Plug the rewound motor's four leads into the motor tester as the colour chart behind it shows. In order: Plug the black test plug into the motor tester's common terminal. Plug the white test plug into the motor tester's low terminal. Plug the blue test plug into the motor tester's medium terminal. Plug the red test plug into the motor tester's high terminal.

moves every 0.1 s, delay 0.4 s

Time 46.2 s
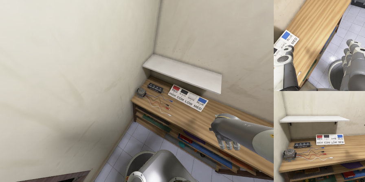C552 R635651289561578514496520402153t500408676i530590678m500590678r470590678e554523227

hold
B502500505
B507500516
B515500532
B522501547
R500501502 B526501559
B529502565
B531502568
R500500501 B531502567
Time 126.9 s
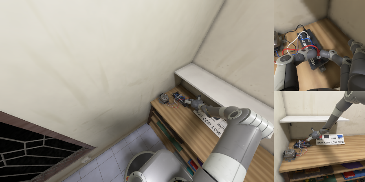C552 R646715389491558581600507506006t500482658i530594676m500511661r470594677e617598283

R500503500
R500503500
R500502500
R500502499
hold
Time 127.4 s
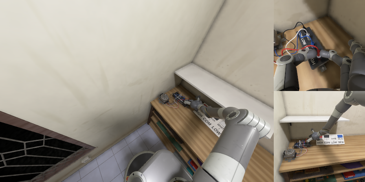C552 R646718389491559580600508506006t500482658i530594676m500511661r470594677e617600283

hold
hold
R500501501498500500500i500501500m500490494r500501499
R500501501498499501500t500507496m500488493
R500502501
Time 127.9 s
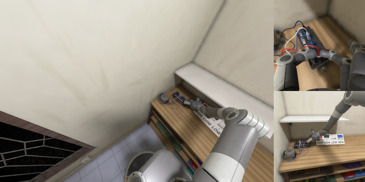C552 R646719389491559580600508506006t500482658i530594676m500511661r470594677e617601283

R500503500499500500500t500508496i500499500m500486492
R499503500t500510495m500484491
R499503500t500511494m500483489
R500504500t500513493m500481488
R500504500t500514492m500479486
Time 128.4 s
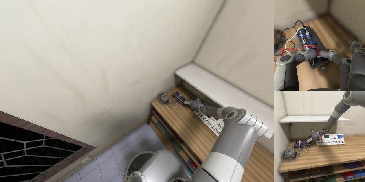C552 R646720389490560579599509506005t500482658i530596676m500510661r470595676e616601284

R500505500t500515491m500477484
hold
R500504500
hold
hold
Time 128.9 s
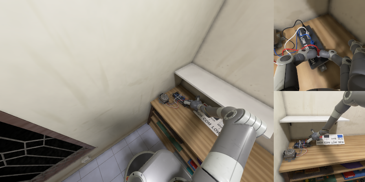C551 R646720389490561579599509506005t500482658i530594676m500510660r470595676e616602284

R500501500501500495500t500514492i500503499m500479486r500503499e496496503
R499499499501500491500t500508496i500515492m500490493r500514493
R500499500500500493500t500501499i500521487m500503498r500517491
R500499500t500498499i500524484m500508499r500520487
R500499501i500518487m500509500r500516489
R499499502m500507501r500513490
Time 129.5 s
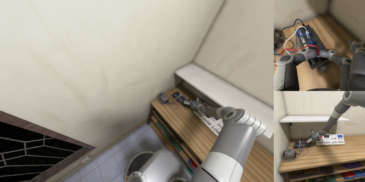C552 R645721389491560579600506506005t500482658i530595676m500510661r470595676e616601285

R498499503m500502500
hold
R500499501i500501499m500499500
Rt500500501
hold
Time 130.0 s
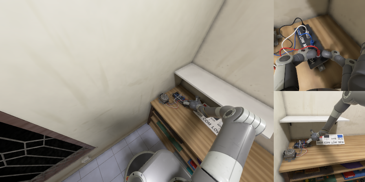C552 R645720389495561579600500506015t500480657i530624658m500518660r470623659e614599286

hold
R499500501t500505500m500495500
hold
R499501501t500505500m500495500
Rt500499500m500495500
R500500500t500499500m500499500
Rt500503498i500497502m500494497r500499501
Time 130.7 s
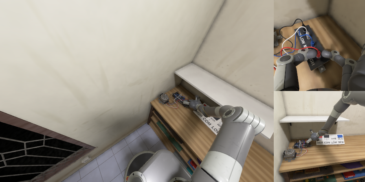C552 R645720390495561579600500506008t500483658i530625657m500514660r470624657e614599286

R500501500i500495505m500494496r500497502
R500502500i500494505r500497503
R500505500t500504498i500495505r500497502
R500509499t500505498i500496503m500493496r500495504
R500513499i500497502m500492496
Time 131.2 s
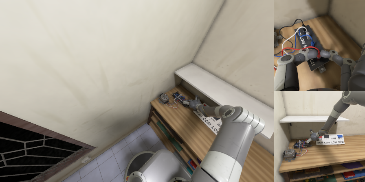C552 R645720390495561579600500506005t500484658i530622659m500512660r470623659e614600286

R500515499t500506498m500491496r500495504
R500518499t500506498i500498502m500490496
R500517501i500498502m500489495r500497502
R500511502
Rt500507497i500501499m500488494r500498501
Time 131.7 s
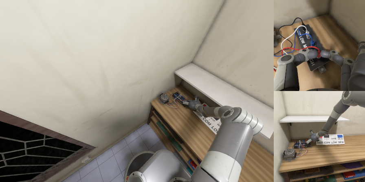C551 R645723390495561579600500506006t500484657i530616664m500513660r470617664e615602287

hold
Rt500508496i500500499m500486493r500498501
R500505502i500499501
R500503501501501500500t500506497i500501499m500490495r500502499
R500500499t500501500i500506495m500498499r500509494
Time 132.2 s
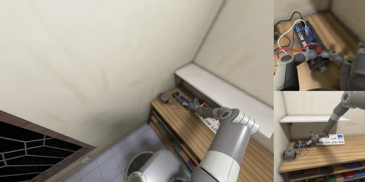C551 R645726390495561579600500506006t500484657i530616665m500513659r470613666e615605287

R500500499501500500500t500497501i500509493m500504500r500511492
R500499500t500496501i500508493m500505501r500509492
R500497501t500496501m500505501
R501494501m500503500r500503497
R500492500t500499500m500501500
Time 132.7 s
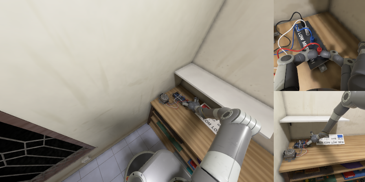C552 R645726389496560580600500505007t500483657i530620661m500514660r470619662e616604286

R500490500
R500491501m500499500
R501492502
R500495502
R500497502
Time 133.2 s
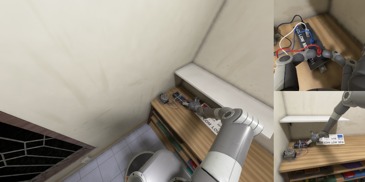C552 R645723389496559580600500506015t500480658i530624657m500518660r470625657e615602285

hold
hold
hold
Rt500505500m500495500
hold
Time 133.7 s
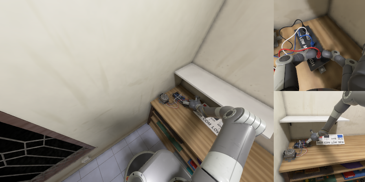C552 R645720390496559580600500506014t500480658i530624657m500517660r470625657e615600285

Rm500495500
Rt500504500m500495500
Rt500499500m500495500
Rt500503498i500499501m500494497r500499501
Rt500512492i500496504m500481487r500495504
Rt500520487i500493506m500471477r500493506
Rt500522485i500492506m500467474r500492506
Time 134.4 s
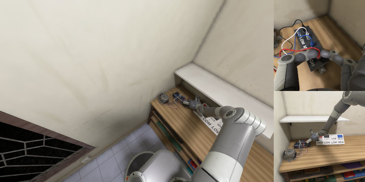C552 R645720390496559580600500506005t500484658i530624657m500512660r470625657e615600285

Rt500522485i500492506r500492506
Ri500492506r500492506
Rt500523484i500492505m500466473r500492505
Ri500492505r500492505
R500501500i500492505r500492505
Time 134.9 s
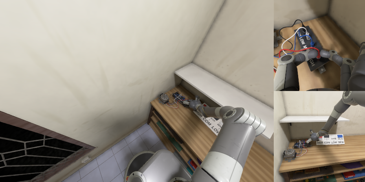C552 R645720390496559580600500506004t500484658i530618662m500511661r470619662e615600285

R500503500i500492505r500492504
R500506500i500492505r500492504
R500510500i500492504r500493504
R500514499
R500517499i500496502r500496503
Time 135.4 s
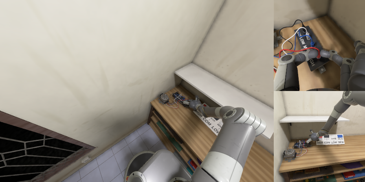C552 R645720390496559580600500506004t500485659i530605671m500512661r470605670e615600285

R500516499
R500517499
R500519498
R500520498
hold
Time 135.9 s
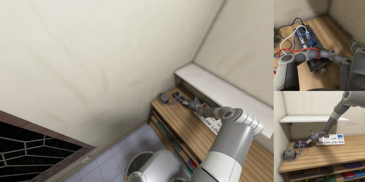C551 R645722391496559581600500506003t500485658i530596676m500511660r470597675e616603286

hold
R500512499
R500505499
R500502499
R500499499
R500498500
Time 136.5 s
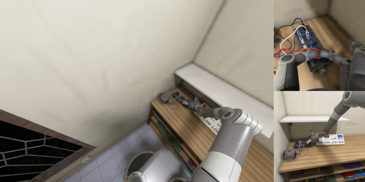C551 R645722391496559581600500506003t500485658i530595676m500511660r470596676e616603286

hold
Rt500519488i500498500m500471478r500498500
Rt500520487i500499500m500469476
Rt500519487m500470476r500499500
R501502497t500512491i500508496m500479484r500509496
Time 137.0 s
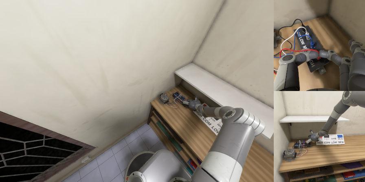C552 R645721391496559580600500506000t500488656i530595676m500508659r470596676e615601285

R501503497t500497499i500517491m500499496r500520489
Rt500487503i500523487m500514501r500527483
R500502497t500486501i500521486m500516501r500522485
R499499497t500486501i500514489m500516501r500513490
R499495499t500493500i500506495m500507501
R499492498t500498500m500501500
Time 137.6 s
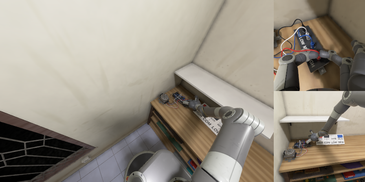C552 R645722391496559580600500506004t500484657i530610669m500511659r470611667e615602285

R498489497t500501500i500505496r500503497
R498487496i500503497m500499500
R498486496i500502498
R498489497i500503497e496489500
R499493498
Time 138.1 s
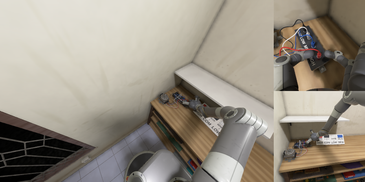C552 R644719389496559580600500505028t500473658i530622659m500524660r470622660e615600284

R498498499
R500499500
hold
hold
R496499494t500495500m500504500
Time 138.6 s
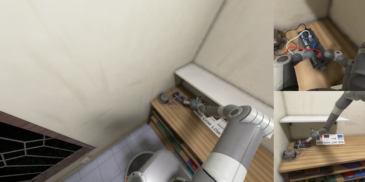C552 R644714388496560580600500506027t500474658i530622660m500524660r470622659e614593283

R491497487t500486502m500513503
R486493480500501500500t500480509m500516509
R483489475499502500500t500487508
R485485471498505500500t500494505
R488481467498509501500t500500502e486463492
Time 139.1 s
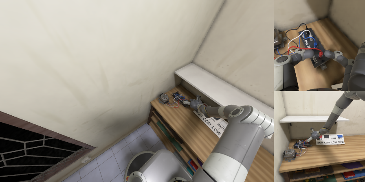C552 R642713385496559580600500505035t500470658i530622659m500528661r470622659e614591282

R492478465497510501500
R495476467497510500500
R498479473497510500500
R499484479498508501500t500500499
R500490487499505501500
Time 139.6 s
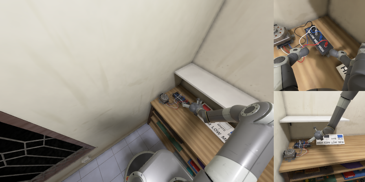C552 R635704369505562578600500493060t500458667i530622659m500541669r470622659e609573277

R501494493499502500500t500499500
R501497497
hold
hold
hold
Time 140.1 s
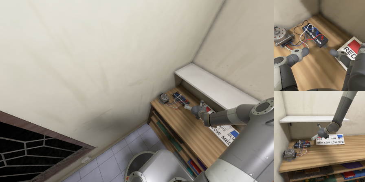C552 R634696358515564575598500480060t500458667i530622659m500541669r470622659e602561273

hold
hold
hold
hold
hold
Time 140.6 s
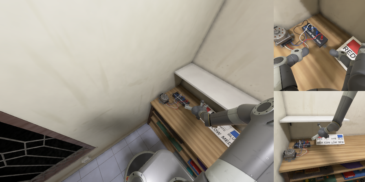C552 R634696358515564575598500481060t500457667i530622659m500541669r470622659e602561273

hold
hold
hold
hold
hold
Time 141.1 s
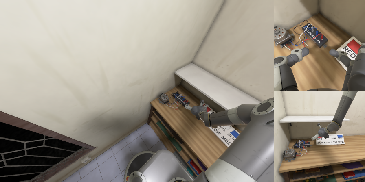C552 R634696358515565575598500481060t500457667i530622659m500541669r470622659e602561273

done
